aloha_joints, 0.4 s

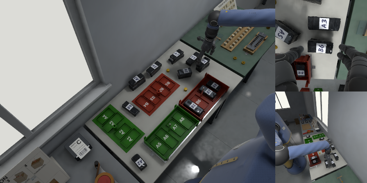R joints 106 63 -124 93 -69 5 -157, 731 -593 110, 1 0 -100, 10 -100 0, 112, tips 0 -68 176, 15 67 178, -15 66 178. Torso joints 757. Base. Camera 153 425 1402, 44 -31 -84, -64 -76 -6
[1.845, 1.105, -2.168, 1.624, -1.210, 0.091, -2.737, 0.74, 0.000, -0.068, 0.176, 0.015, 0.067, 0.178, -0.015, 0.066, 0.178, 0.757, 0.000, 0.000, 0.000]

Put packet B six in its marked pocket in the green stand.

[1.816, 1.105, -2.167, 1.628, -1.188, 0.079, -2.718, 0.74, 0.000, -0.068, 0.176, 0.015, 0.067, 0.178, -0.015, 0.067, 0.178, 0.757, 0.000, 0.000, 0.000]
